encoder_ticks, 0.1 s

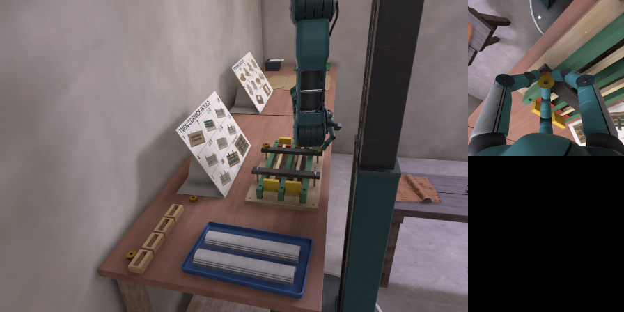R joints 79 -11 117 -40 -98 -104, 54 -248 88, 0 -1 -100, 96 28 0, 21, tips 0 -19 152, 16 9 151, -17 10 152. Torso joints 829. Base. Camera 10 947 701, 28 -84 -47, -96 -27 -8
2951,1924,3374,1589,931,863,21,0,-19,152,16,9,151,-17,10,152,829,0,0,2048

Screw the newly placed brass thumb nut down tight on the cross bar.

2953,1975,3329,1571,779,1025,6,0,10,135,-16,-9,125,18,-10,124,829,0,0,2048
